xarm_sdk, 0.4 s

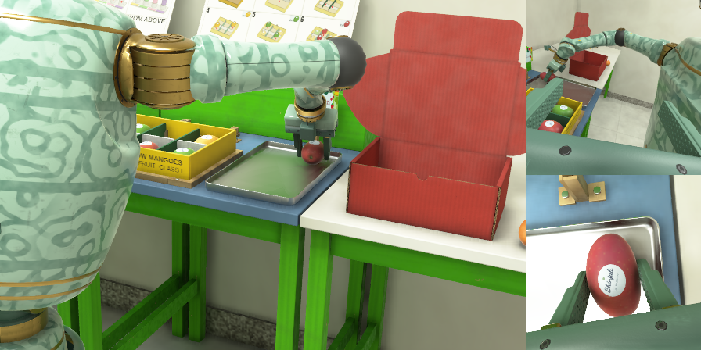R 662 -367 812, 45 0 -89, 1 -100 0, 53. L 346 195 1117, 2 -100 -7, -100 -2 0, 110. Base. Camera -939 -695 1334, 91 25 -34, 28 -96 4
right.set_servo_cartesian([661.9, -367.2, 811.9, 179.7, -26.6, 0.4])
right.set_gripper_position(411)
left.set_servo_cartesian([346.4, 195.1, 1116.9, -179.3, -86.0, -89.8])
left.set_gripper_position(850)
base.move(0.0, 0.0, 0.0)

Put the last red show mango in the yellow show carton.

right.set_servo_cartesian([661.8, -355.2, 868.4, 174.3, -26.2, 2.9])
right.set_gripper_position(373)
left.set_servo_cartesian([346.3, 195.4, 1116.9, -178.8, -86.0, -90.4])
base.move(-0.1, -0.1, 0.0)
